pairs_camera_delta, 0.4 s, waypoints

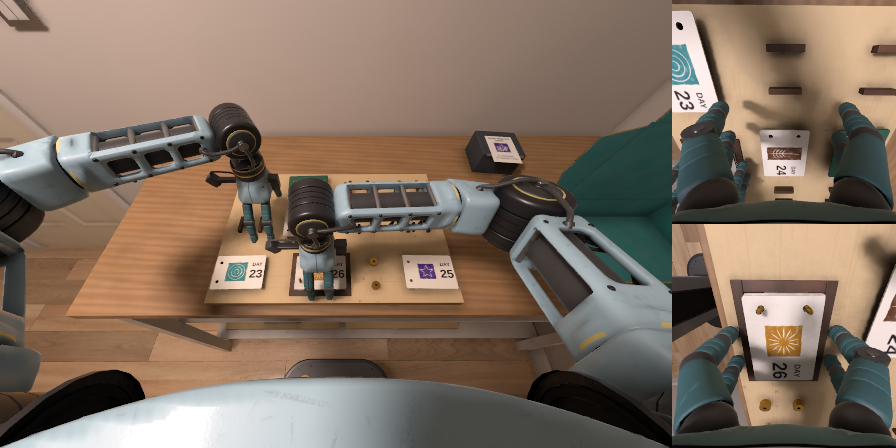R -33 100 526, 1 55 83, -2 -83 55, 95, tips 19 -56 132, 19 55 132, -19 55 132, -19 -55 132. L -163 -25 570, -1 56 83, 0 -83 56, 112, tips 19 65 131, 19 -66 131, -19 -66 131, -19 65 131. Base. Head 0 56. Camera 535, 0 -56 -83

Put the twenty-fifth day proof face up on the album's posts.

R: position x=+26 y=-13 z=-20 rotation rx=-0.1 ry=+0.2 rz=+0.4 grip=+17 thumb thumb_x=+0 thumb_y=-9 thumb_z=+0 index index_x=+0 index_y=+10 index_z=+0 middle middle_x=+0 middle_y=+10 middle_z=-1 ring ring_x=+0 ring_y=-10 ring_z=+0 | L: position x=+0 y=+0 z=+0 thumb thumb_x=+0 thumb_y=+0 thumb_z=+0 index index_x=+0 index_y=+0 index_z=+0 middle middle_x=+0 middle_y=+1 middle_z=+0 ring ring_x=+0 ring_y=+1 ring_z=+0 | base forward=+0 left=+0 turn_left=+0.0
